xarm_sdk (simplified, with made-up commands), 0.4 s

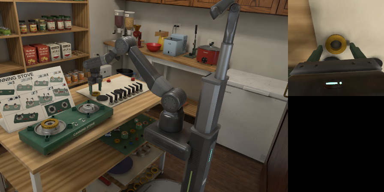R 729 24 40, 0 0 -100, 11 -99 0, 84. Base. Camera -493 1019 732, 55 -72 -42, -78 -63 7
arm.set_servo_cartesian([728.6, 23.5, 40.0, 179.9, -0.3, 6.1])
arm.set_gripper_position(649)
base.move(0.0, 0.0, 0.0)

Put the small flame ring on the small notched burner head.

arm.set_servo_cartesian([728.3, 24.0, 23.7, 179.9, -0.2, 6.1])
